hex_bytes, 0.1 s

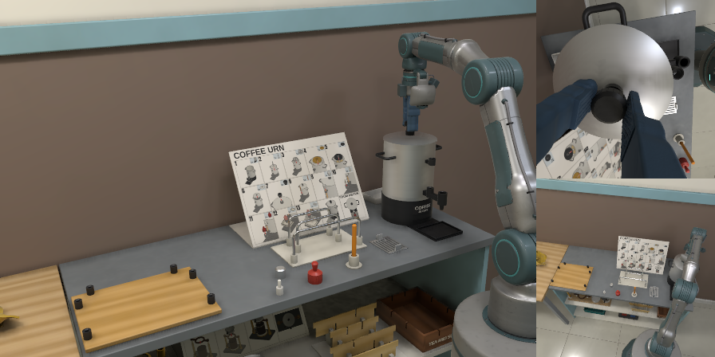R 430 421 1637, 1 100 0, 1 0 -100, 34. Base. Camera 1550, -1 33 94, 100 4 0

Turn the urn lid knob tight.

7D37FD8017FF806A75FFF800800800
